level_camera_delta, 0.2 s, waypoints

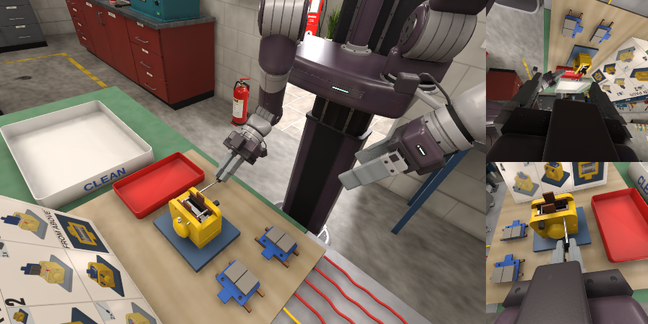R -26 478 486, -56 58 -59, -73 0 69, 12. L 225 281 323, -53 81 26, -60 -15 -78, 94. Base. Camera 602, 5 66 75, 100 -7 0

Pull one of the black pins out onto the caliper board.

R510505530500500500488 L500500500500500500500 B500500500
